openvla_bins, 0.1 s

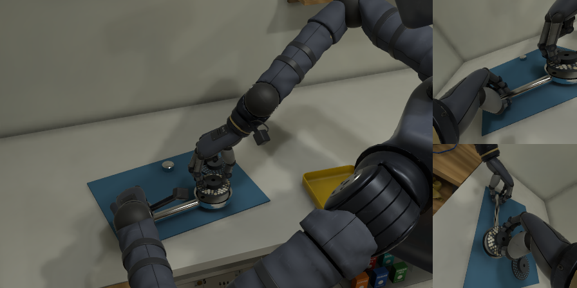R -7 80 1353, -1 81 59, -99 7 -11, 31, tips 15 24 124, 24 70 125, 6 70 125, -10 40 58, -21 40 52. L -150 161 1315, 18 51 84, 45 71 -54, 13, tips 15 -31 124, 21 -58 125, 4 -60 124, -12 -60 121, -28 -56 109. Base. Camera 926, 0 -81 -58

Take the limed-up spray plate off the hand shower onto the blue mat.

120 123 128 128 128 128 42 128 128 128 128 128 128 128 128 128 127 129 127 128 128 128 128 128 128 128 128 128 0 128 128 128 128 128 128 128 128 128 128 128 128 128 128 128 128 128 128
